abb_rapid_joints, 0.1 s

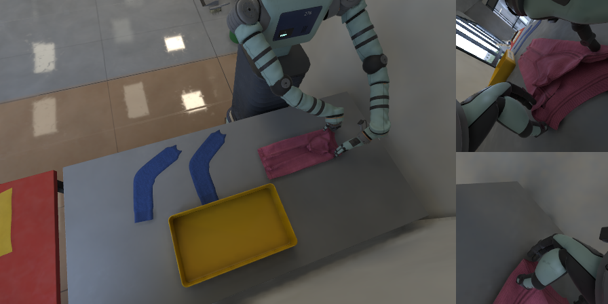R joints 68 -5 -72 42 96 -55 -23, 444 170 21, 0 -10 -99, 4 99 -10, 37, tips 12 14 105, 18 64 106, 3 64 105. L joints 61 30 -66 38 137 -62 -75, 588 154 29, 14 -6 -99, -8 99 -7, 37, tips 13 -15 104, 18 -64 105, 4 -64 106. Torso joints 314. Base. Camera 790 -562 998, -36 16 -92, 31 95 4
T_ROB_R: MoveAbsJ [67.6,-4.8,-72.2,41.5,96.4,-55.4,-23.2], vmax, fine, tool0;
T_ROB_R: g_MoveTo 37.2;
T_ROB_R: Set_thumb [12.4,14.4,104.5];
T_ROB_R: Set_index [17.9,64.0,105.6];
T_ROB_R: Set_middle [3.4,64.4,105.3];
T_ROB_L: MoveAbsJ [61.2,30.2,-65.9,38.4,136.5,-62.2,-75.3], vmax, fine, tool0;
T_ROB_L: g_MoveTo 36.6;
T_ROB_L: Set_thumb [12.9,-14.9,104.4];
T_ROB_L: Set_index [17.6,-64.3,105.3];
T_ROB_L: Set_middle [3.5,-63.9,105.6];
Set_torso [314.3];
Set_base [0.0,0.0,0.0];

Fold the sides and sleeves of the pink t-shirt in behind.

T_ROB_R: MoveAbsJ [68.0,-5.9,-74.4,38.6,99.1,-53.3,-26.1], vmax, fine, tool0;
T_ROB_R: g_MoveTo 37.5;
T_ROB_R: Set_thumb [12.3,14.7,104.5];
T_ROB_R: Set_index [17.9,63.7,105.6];
T_ROB_R: Set_middle [3.4,64.3,105.3];
T_ROB_L: MoveAbsJ [61.0,28.6,-65.5,35.5,136.8,-62.5,-77.1], vmax, fine, tool0;
T_ROB_L: g_MoveTo 36.3;
T_ROB_L: Set_thumb [12.8,-15.1,104.4];
T_ROB_L: Set_index [17.7,-64.2,105.3];
T_ROB_L: Set_middle [3.5,-64.0,105.5];
